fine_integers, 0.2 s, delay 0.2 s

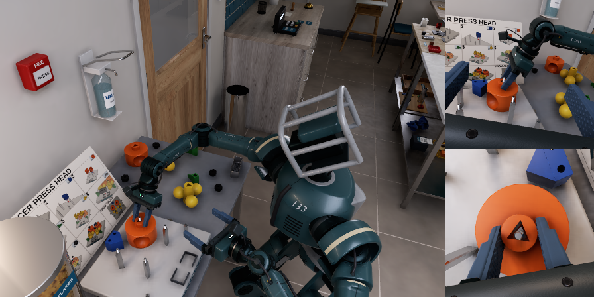R 557 -230 116, 33 28 -90, 64 -77 0, 37. L 400 -3 302, 48 -87 -7, -87 -48 -7, 110. Base. Camera 600 594 1078, -30 -72 -62, -93 36 4
55748,-22970,11607,-27510,-9933,-6222,3699,39986,-298,30163,16157,-10343,15738,11000,0,0,0

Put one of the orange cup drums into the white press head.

55666,-23013,11212,-27541,-9935,-6096,5193,39992,-293,30143,16159,-10342,15736,11000,-22,0,0
